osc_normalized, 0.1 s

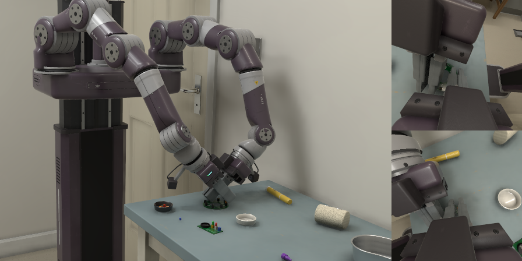R 531 119 31, 16 66 -74, 97 -24 -1, 11. L 478 96 20, -5 -72 -69, -100 7 0, 5. Camera 1624 -692 493, -82 53 -21, 53 85 4

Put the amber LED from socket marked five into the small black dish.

[0.000, 0.000, 0.000, 0.000, 0.000, 0.000, 0.77, 0.000, 0.000, 0.000, 0.000, 0.000, 0.000, 1.00]
